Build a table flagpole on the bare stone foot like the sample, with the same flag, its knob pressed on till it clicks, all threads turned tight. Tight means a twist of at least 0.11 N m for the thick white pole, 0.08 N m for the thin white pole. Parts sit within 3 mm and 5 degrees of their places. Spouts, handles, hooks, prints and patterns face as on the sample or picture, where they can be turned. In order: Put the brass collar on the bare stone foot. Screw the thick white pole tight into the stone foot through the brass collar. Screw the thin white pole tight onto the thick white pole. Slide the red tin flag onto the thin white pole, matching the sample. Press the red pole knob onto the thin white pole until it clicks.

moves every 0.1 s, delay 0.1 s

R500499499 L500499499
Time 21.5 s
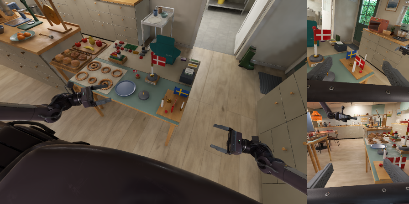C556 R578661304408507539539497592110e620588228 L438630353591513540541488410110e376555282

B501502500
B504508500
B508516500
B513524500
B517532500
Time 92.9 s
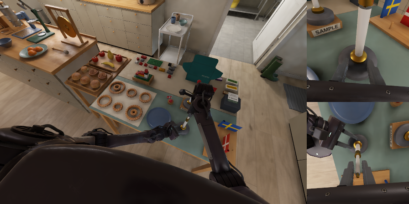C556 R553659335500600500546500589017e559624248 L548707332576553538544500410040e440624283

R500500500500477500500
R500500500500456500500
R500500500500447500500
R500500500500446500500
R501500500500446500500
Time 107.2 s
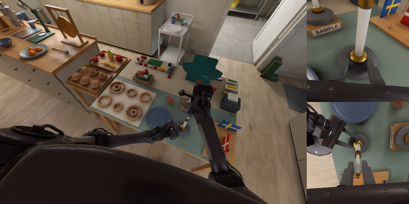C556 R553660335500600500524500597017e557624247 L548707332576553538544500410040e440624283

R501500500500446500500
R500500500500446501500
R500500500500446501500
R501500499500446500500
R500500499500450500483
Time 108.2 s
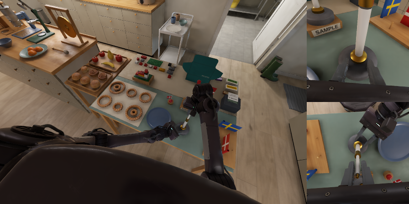C556 R553660334500600500408500538009e551625247 L548707332576553538544500410040e440624283

R501500500500544500500
R501500500500553500500
R501500500500554499500
R501500500500554499500
R501500499500554500500
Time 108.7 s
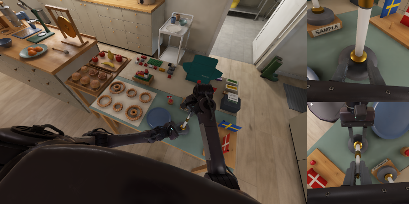C556 R553660335500600500479500598008e556625247 L548707332576553538544500410040e440624283

R501500499500554499500
R501500500500554499500
R501500500500554500500e506498505
R501500499500554500500
R501500499500554500500
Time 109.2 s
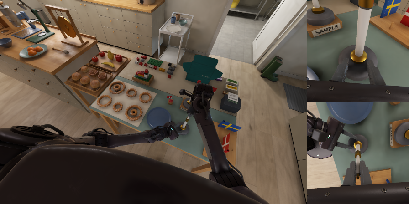C556 R553660335500600500574500567008e560623249 L548707332576553538544500410040e440624283

R500500499500550500500
R500500499500531500500
R501500499500511500500
hold
hold
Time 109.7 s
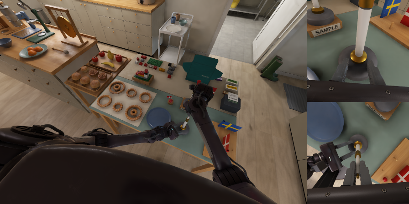C556 R553660334500600500597500524008e563622251 L548707332576553538544500410040e440624283

R500500499499499500510
R500500499499499500509
hold
hold
R501500500500496500500
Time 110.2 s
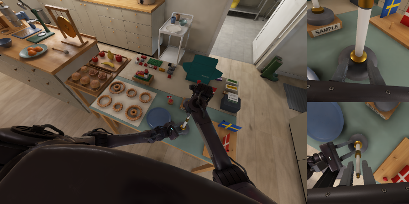C556 R553660334500600500597500525017e563622251 L548707332576553538544500410040e440624283

R501500501500477500500
R500500500500456500500
R500500500500447500500
R501500500500446500500
R500500500500446501500
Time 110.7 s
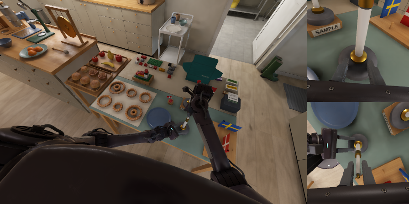C556 R553660335501600500552500585017e559624248 L548707332576553538544500410040e440624283

R500500499500446501500
R501500500500446500500
R501500500500446500500
R500500500500446500500
R500500500500446501500
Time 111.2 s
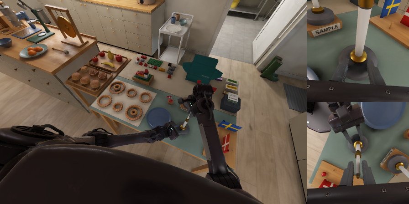C556 R553660335500600500453500588017e554625247 L548707332576553538544500410040e440624283

R501500499500446501500
R500500499500450500483
R500500500500470500500
R501500500500491500500
R501500500500499500500
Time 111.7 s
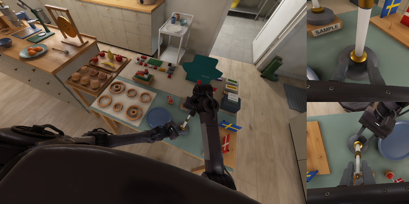C556 R553660334500600500408500538008e551625247 L548707332576553538544500410040e440624283

R501500500500503500500
R501500500500523500500
R501500500500544500500
R501500500500553499500
R501500500500554499500
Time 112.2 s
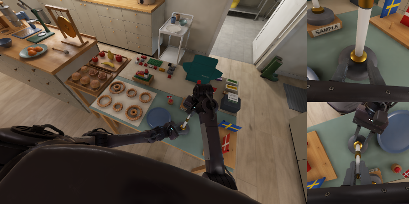C556 R553660335500600500433500574008e554625246 L548707332576553538544500410040e440624283

R501500500500554500500
R501500500500554500500
R501500500500554499500
R501500499500554499500e507498503
R501500499500554500500
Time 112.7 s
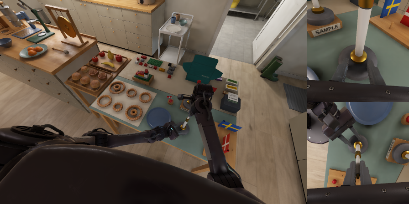C556 R553660335500600500531500595008e558624248 L548707332576553538544500410040e440624283

R501500499500554500500
R501500499499554500500
R501500499499551500500
R500500499500531499500
hold
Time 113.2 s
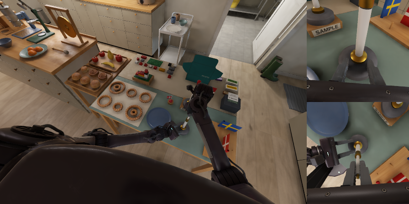C556 R553660334500600500596500528008e562622250 L548707332576553538544500410040e440624283

R501500499499501500500
hold
hold
R501500499500500500510
R501500499500500500509
hold
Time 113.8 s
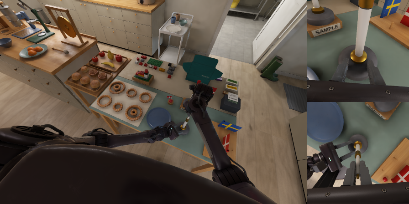C556 R553660334500600500597500525013e562622251 L548707332576553538544500410040e440624283

hold
R500500500500496500500
R500500500500477500500
R500500500500456500500
R500500500500447500500
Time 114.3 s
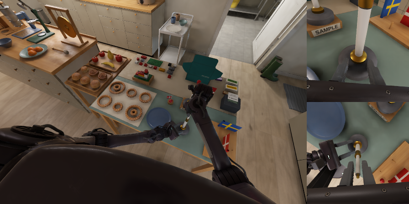C556 R553660334500600500583500556017e561623249 L548707332576553538544500410040e440624283

R500499500500446500500
R500500499500446500500
R501500500500446500500
R501500500500446501500
R500500500500446501500
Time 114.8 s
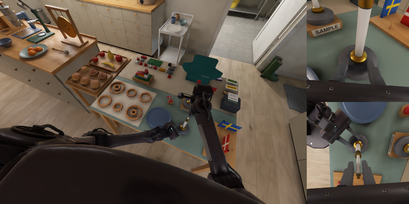C556 R553660335500600500493500600017e556625247 L548707332576553538544500410040e440624283

R500500500500446500500
R500500500500446500500
R501500499500446500500
R501500499500450500483
R501500500500470500500
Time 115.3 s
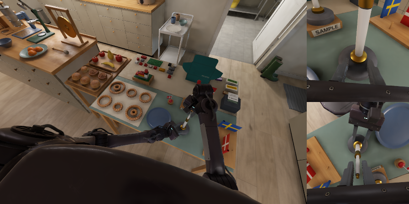C556 R553660334500600500411500546017e551625246 L548707332576553538544500410040e440624283

R500500500500490500500
hold
R501500500500504500500
R501500500500523500500
R501500500500543500500
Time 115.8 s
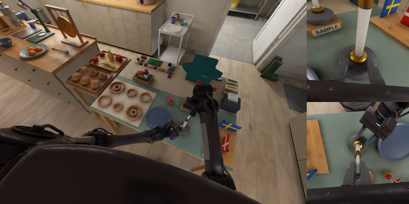C556 R553660335500600500410500544008e551625246 L548707332576553538544500410040e440624283

R501500500500553500500
R501500500500555500500
R500500500500554500500
R501500499500554500500
R501500499500554500500
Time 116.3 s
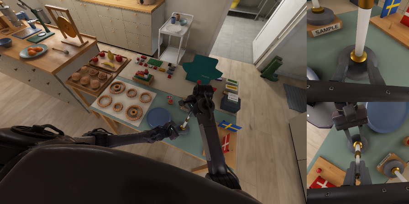C556 R553660335500600500490500599008e557625247 L548707332576553538544500410040e440624283

R501500500499554500500e506498504
R501500500499554500500
R501500499500554500500
R500500499500554500500
R500500499500550500500
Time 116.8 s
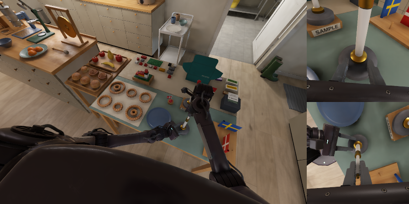C556 R553660335500600500586500550008e561623249 L548707332576553538544500410040e440624283

R501500499500531500500
hold
hold
R500500499500500500500
hold
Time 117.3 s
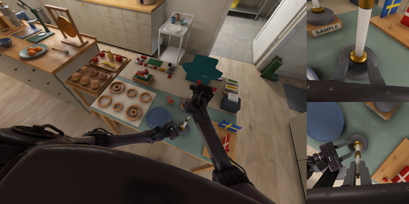C556 R553660334500600500597500525008e562622250 L548707332576553538544500410040e440624283

R501500499499500500510
R501500499499500500509
hold
hold
R500500500500496500500
R500500501500477500500
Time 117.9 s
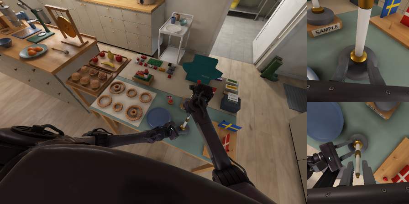C556 R553660334500600500597500525017e562622251 L548707332576553538544500410040e440624283

R500500500500456500500
R500500500500447500500
R500500500500446500500
R500500499500446501500
R501500499500446501500
